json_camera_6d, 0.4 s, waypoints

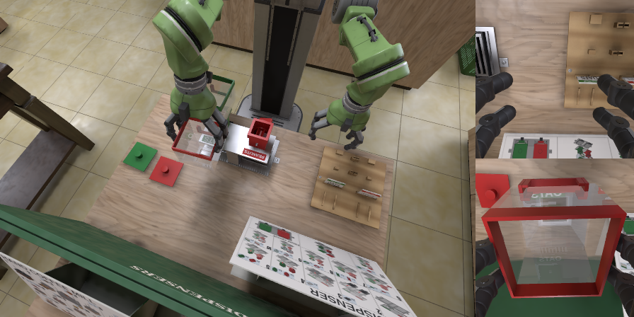R -98 -53 555, -5 60 80, 96 26 -13, 93, tips 19 -54 147, 18 55 147, -18 55 147, -18 -54 146. L 272 -64 642, 4 40 92, 94 31 -17, 80, tips 19 48 147, 18 -48 146, -18 -48 146, -18 48 146. Base. Camera 1575, -4 -40 -91
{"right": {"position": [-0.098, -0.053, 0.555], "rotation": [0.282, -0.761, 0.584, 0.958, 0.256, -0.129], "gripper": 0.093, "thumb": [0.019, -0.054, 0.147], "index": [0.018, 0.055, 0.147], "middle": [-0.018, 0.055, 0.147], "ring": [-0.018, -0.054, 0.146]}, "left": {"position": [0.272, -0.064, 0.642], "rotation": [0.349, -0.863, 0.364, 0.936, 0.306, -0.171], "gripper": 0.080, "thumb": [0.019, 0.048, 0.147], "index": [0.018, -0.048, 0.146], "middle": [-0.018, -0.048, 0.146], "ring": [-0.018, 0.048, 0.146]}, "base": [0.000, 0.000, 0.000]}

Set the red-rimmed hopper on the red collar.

{"right": {"position": [-0.094, -0.058, 0.553], "rotation": [0.281, -0.759, 0.587, 0.958, 0.256, -0.127], "gripper": 0.078, "thumb": [0.018, -0.015, 0.141], "index": [0.018, -0.002, 0.133], "middle": [-0.018, -0.002, 0.133], "ring": [-0.018, 0.003, 0.133]}, "left": {"position": [0.275, -0.068, 0.642], "rotation": [0.349, -0.862, 0.368, 0.937, 0.307, -0.169], "gripper": 0.080, "thumb": [0.019, 0.048, 0.146], "index": [0.018, -0.048, 0.146], "middle": [-0.018, -0.048, 0.146], "ring": [-0.018, 0.048, 0.147]}, "base": [0.000, 0.000, 0.000]}
